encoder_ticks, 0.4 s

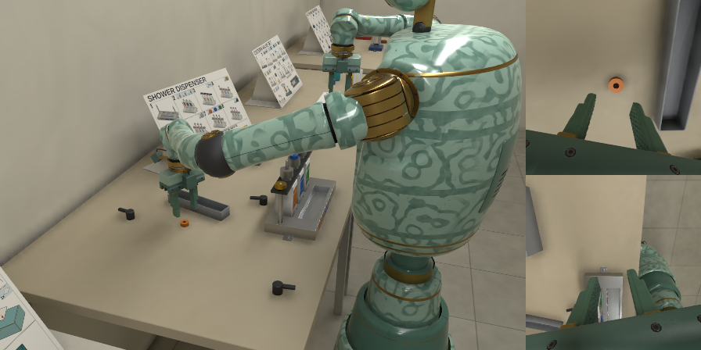R joints 99 73 -85 129 -124 117 80, 355 -309 273, 1 1 -100, -89 -45 -2, 37. L joints 73 28 -83 65 103 -95 -129, 556 212 59, -2 0 -100, -27 -96 1, 46. Torso joints 379. Base. Camera -217 1070 730, 47 -76 -45, -85 -52 0
3171,2881,1079,3519,643,3376,2962,37,2874,2367,1108,2792,3219,965,576,46,379,0,0,2048

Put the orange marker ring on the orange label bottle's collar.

3173,2927,1069,3505,634,3375,2863,37,2847,2325,1114,2717,3172,1015,515,46,380,0,0,2048
